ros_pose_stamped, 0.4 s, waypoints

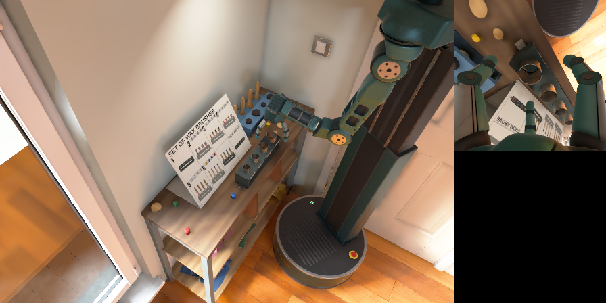R 239 -305 124, 0 0 -100, 59 80 0, 126, tips 0 -70 156, 62 36 156, -62 36 156. Base. Camera 915 521 1233, -30 -56 -77, -89 46 1
pose: {position: {x: 0.2389, y: -0.3050, z: 0.1235}, orientation: {x: -0.313, y: -0.950, z: 0.002, w: 0.000}}
gripper: {position: 0.1256}
thumb: {thumb_x: 0.0000, thumb_y: -0.0704, thumb_z: 0.1556}
index: {index_x: 0.0617, index_y: 0.0356, index_z: 0.1556}
middle: {middle_x: -0.0621, middle_y: 0.0358, middle_z: 0.1556}
base: {forward: 0.0000, left: 0.0000, turn_left: 0.000}

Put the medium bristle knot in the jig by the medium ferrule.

gripper: {position: 0.1478}
thumb: {thumb_x: 0.0000, thumb_y: -0.0856, thumb_z: 0.1524}
index: {index_x: 0.0731, index_y: 0.0425, index_z: 0.1525}
middle: {middle_x: -0.0734, middle_y: 0.0417, middle_z: 0.1526}
